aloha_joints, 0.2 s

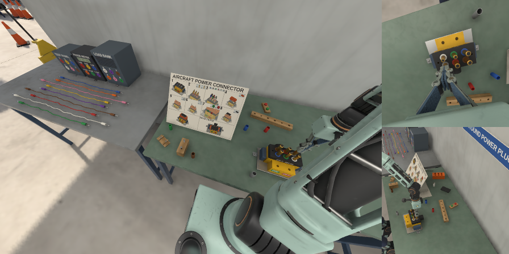R joints 17 20 -18 114 9 48 -39, 394 -222 141, 0 1 -100, 0 100 1, 0. Torso joints 370. Base. Camera -13 161 657, 56 20 -81, 33 -94 0
[0.290, 0.347, -0.307, 1.988, 0.148, 0.835, -0.685, 0.00, 0.370, 0.000, 0.000, 0.000]

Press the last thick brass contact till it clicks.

[0.285, 0.346, -0.308, 1.992, 0.143, 0.835, -0.678, 0.00, 0.370, 0.000, 0.000, 0.000]
